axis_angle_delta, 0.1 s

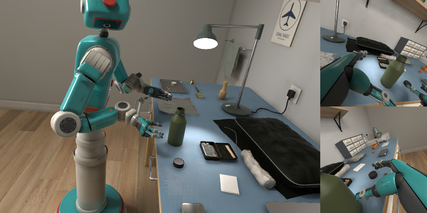R 294 -248 82, 98 -3 -22, -2 -100 3, 62, tips 10 -5 82, 16 66 83, 4 68 83, -7 27 44, -14 25 39. L 292 -81 130, 25 -94 -24, -97 -24 -6, 63, tips 10 25 69, 13 -89 70, 3 -88 71, -8 -88 68, -20 -83 55. Camera 202 -912 481, 11 90 -42, 99 -6 12

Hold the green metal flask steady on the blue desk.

right position: 0.4 -4.0 -1.1; rotation: -0.06 0.30 0.95 9.5; gripper: 5.1; thumb: 0.0 0.9 0.1; index: 0.0 -0.5 0.1; middle: 0.0 -0.6 0.0; ring: 0.0 0.0 -0.1; little: 0.1 0.0 -0.1
left position: 0.8 -0.8 -0.4; thumb: 0.0 0.0 0.0; index: 0.0 0.0 -0.1; little: 0.0 0.0 0.0
